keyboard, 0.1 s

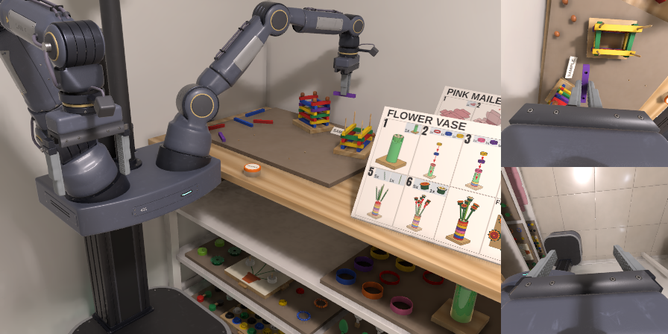R -268 337 745, 0 100 0, -71 0 -70, 110. L 332 409 1641, 0 100 1, -53 0 -85, 11. Base. Camera 1426, 0 39 92, 100 0 0

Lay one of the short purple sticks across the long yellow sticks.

L> d13 f7 s16 q1 x2
